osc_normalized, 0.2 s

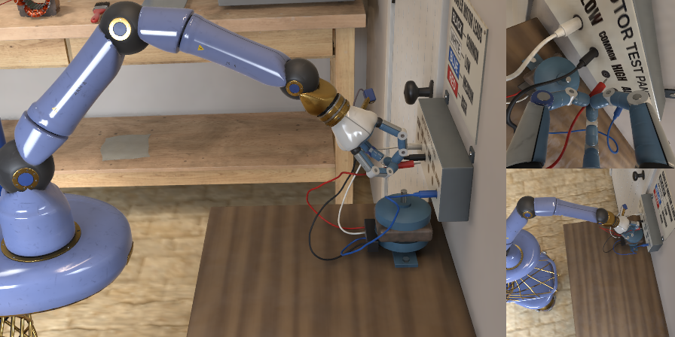R 771 -3 192, 72 -9 -69, 29 -87 41, 2, tips 0 -10 132, 7 4 129, -7 7 132. Base. Camera 592 -1232 885, -6 87 -49, 100 4 -6

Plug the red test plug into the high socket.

[0.017, 0.003, -0.029, 0.000, 0.000, 0.000, 1.00, 0.000, 0.000, 0.000, 0.000, 0.000, 0.000, -0.008, 0.000, 0.009, 0.000, 0.000, 0.000]
